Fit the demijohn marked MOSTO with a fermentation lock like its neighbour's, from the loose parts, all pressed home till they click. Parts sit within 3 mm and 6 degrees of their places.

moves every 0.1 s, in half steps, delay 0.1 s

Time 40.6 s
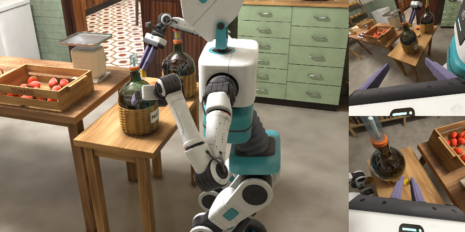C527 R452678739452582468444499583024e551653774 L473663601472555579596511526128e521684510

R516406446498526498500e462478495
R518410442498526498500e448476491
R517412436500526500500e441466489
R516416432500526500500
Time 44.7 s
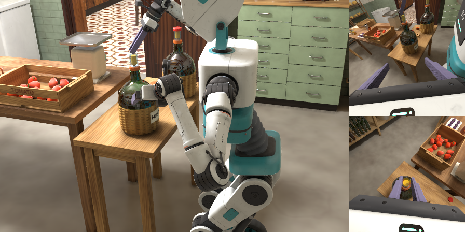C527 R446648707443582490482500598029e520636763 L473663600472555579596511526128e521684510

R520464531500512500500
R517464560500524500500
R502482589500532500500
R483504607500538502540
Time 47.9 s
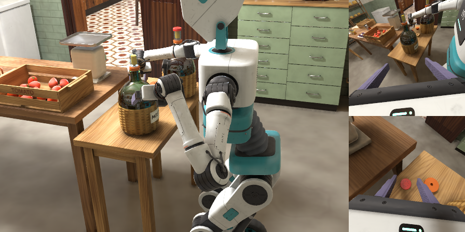C527 R436735826485579560597500525072e515667760 L473663600472555579596511526128e521684510

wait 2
R500520500
R500540500
R500542498
R500530500
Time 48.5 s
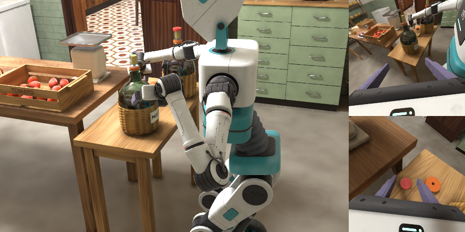C527 R436741826485579559597500524072e514670758 L473663600472555579596511526128e521684510

R500518500
R500512500
hold
hold
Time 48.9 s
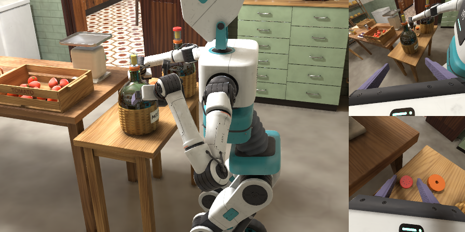C527 R435744826485579560597500525072e513672757 L473663600472555579596511526128e521684510

hold
R500500500500500498464
hold
R500500498500500500500
hold
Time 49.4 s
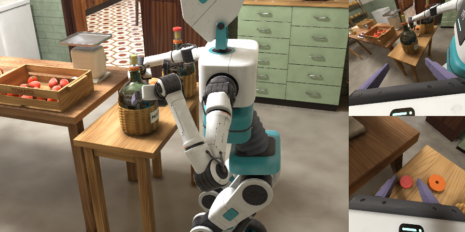C527 R435744826485579559597500524072e512671757 L473663600472555579596511526128e521684510

hold
hold
hold
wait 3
R500486500
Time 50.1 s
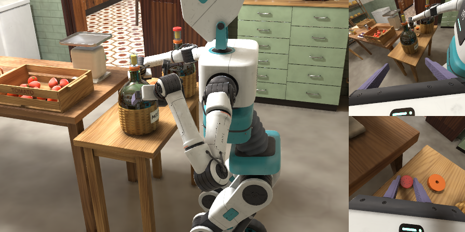C527 R436744826485579560597500524045e512671757 L473663600472555579596511526128e521684510

R500468498
R503442493
R505422485
R510412468
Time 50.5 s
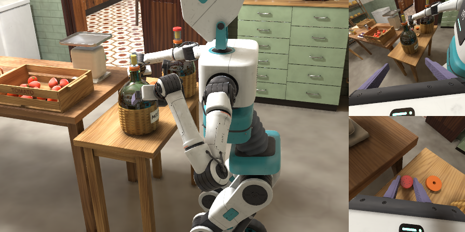C527 R436735824485579560597500525045e517666762 L473663601472555579596511526128e521684510

R514410453500498500500
R515414438500486500500
R517420430500474498500
R518424423498466498500
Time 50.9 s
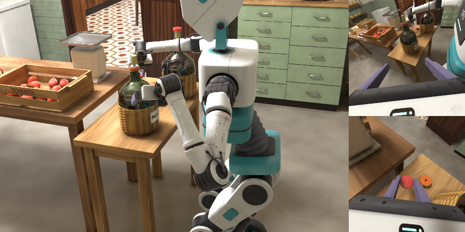C527 R439716813480578559595500532045e529659769 L473663600472555579596511526128e521684510

R517428417498464498500
R519432415498464498500
R518432413498462498500
R520434411498462498500
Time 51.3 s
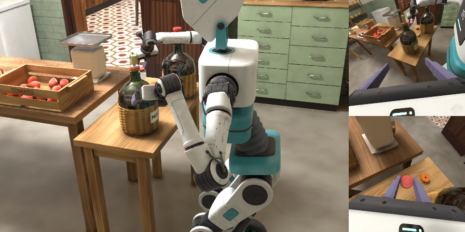C527 R443700795465578551583500556045e542654773 L473663600472555579596511526128e521684510

R520436409500462498500e538476507 Le500500500
R518438409500462498500
R520438409498462498500
R521438407498460500500
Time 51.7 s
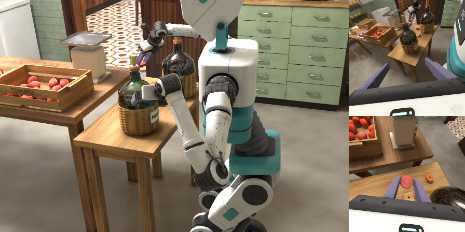C527 R448686776453578540564499577045e549650774 L473663600472555579596511526128e521684510

R521438405498460500500
R519440405498462498500
R519440403498462498500
R520440403500460498500
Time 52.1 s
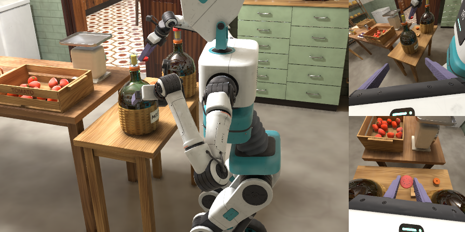C527 R453671753442579522536500593045e550648774 L473663600472555579596511526128e521684510

R520440403500460500500
R518442401498462500500
R518442399498462498500e468474494
R518440399498460498500
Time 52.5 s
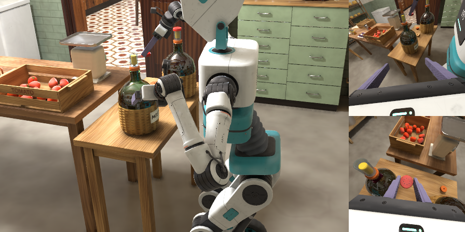C527 R458658732438579505508499600045e546643773 L473663601472555579596511526128e521684510

R516442401500462500500
R510450413498468500500
R505460430498476498500
R497472450500486498500
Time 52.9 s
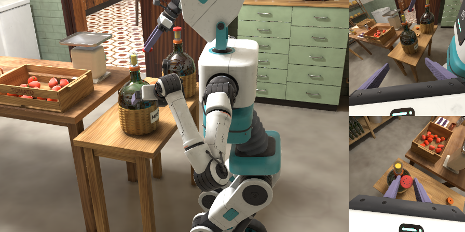C527 R461647713439579491484500599045e536638770 L473663600472555579596511526128e521684510

R490482467
R493492485
R497498496498500502500
hold
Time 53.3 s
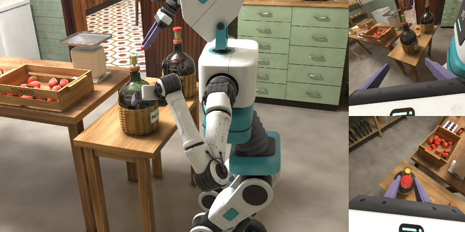C527 R460645709439579489482500598045e532636769 L473663600472555579596511526128e521684510

hold
hold
hold
hold
R469502496500500498500
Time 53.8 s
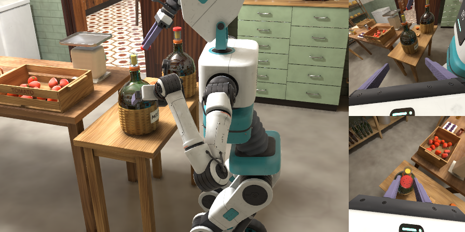C527 R459645709439579489482500598045e532636769 L473663600472555579596511526128e521684510

R439504491
R435508490
R448508493
R469510496
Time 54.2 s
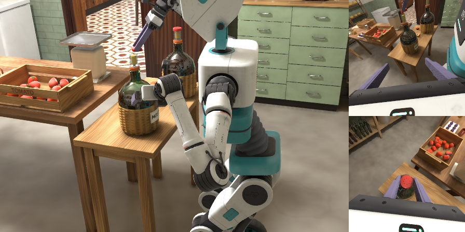C527 R447646707440579489482500598045e523635765 L473663600472555579596511526128e521684510

R486512499
R494512499500502502500
R498512500500504500500e504496501
R500512500500512500500
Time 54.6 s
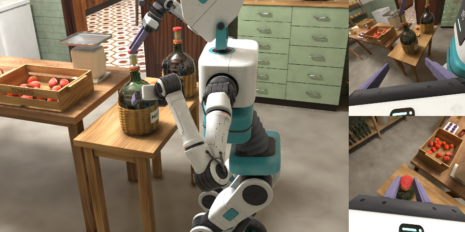C527 R445649707440579490484500599045e523636765 L473663600472555579596511526128e521684510

R502510502500518500500
hold
R500504500
hold
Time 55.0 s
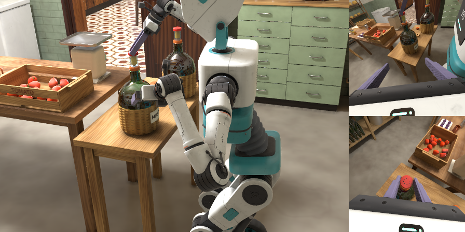C527 R445651707439579495491500600045e522635764 L473663600472555579596511526128e521684510

R500500500500502500500
hold
hold
R500508500
R500516500
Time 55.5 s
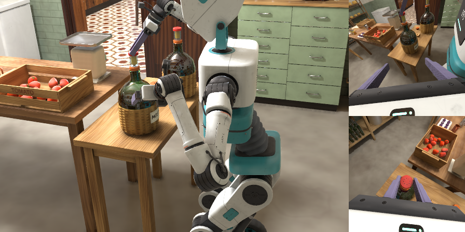C527 R445651707439579495492500600045e522635764 L473663600472555579596511526128e521684510

R500518502
R500522502
hold
hold
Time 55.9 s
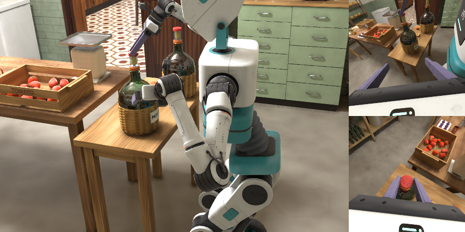C527 R445651707437578495492500600045e523636765 L473663600472555579596511526128e521684510

R500514502
R500510502500500498523
R500508500
hold
hold
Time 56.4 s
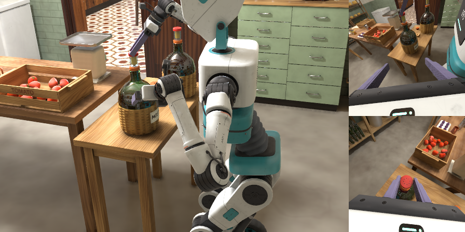C527 R445652707438578495492500600057e523636765 L473663600472555579596511526128e521684510

R500500502
hold
hold
hold
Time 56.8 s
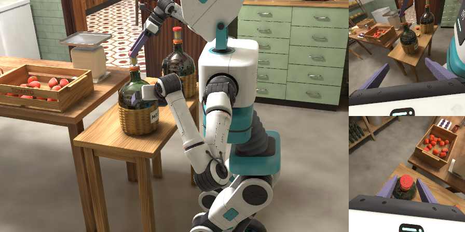C527 R445652707438578495492500600068e523636765 L473663600472555579596511526128e521684510

R508486500
R515474503
R524470522
R526472542
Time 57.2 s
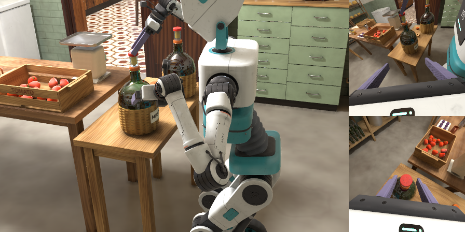C527 R449647710438578495492500600068e525635766 L473663600472555579596511526128e521684510

R512474565
R496478578
R488482586
R489482585
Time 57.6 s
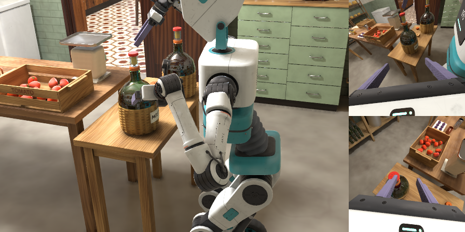C527 R448642727438578495492501600068e533637769 L473663600472555579596511526128e521684510

R494484574
R499488561
R502490544
R504494530
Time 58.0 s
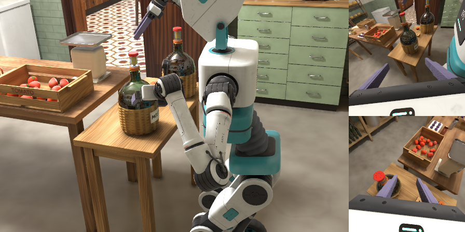C527 R448639739438578495492501600068e537638771 L473663601472555579596511526128e521684510

R503496516
hold
hold
hold
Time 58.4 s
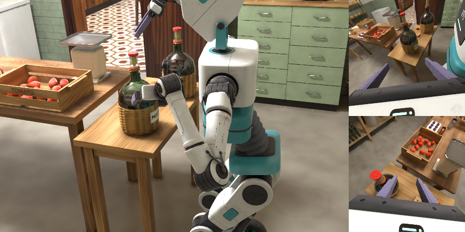C527 R448639741438578495492500600068e537638771 L473663600472555579596511526128e521684510

hold
hold
hold
hold
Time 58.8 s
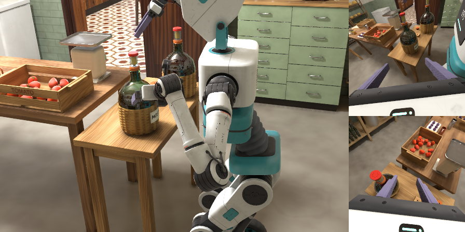C527 R448639741438578495492500600068e537638771 L473663600472555579596511526128e521684510

hold
hold
hold
hold
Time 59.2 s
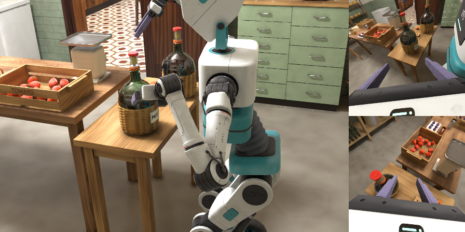C527 R448639741438578495492500600068e537638771 L473663600472555579596511526128e521684510

done
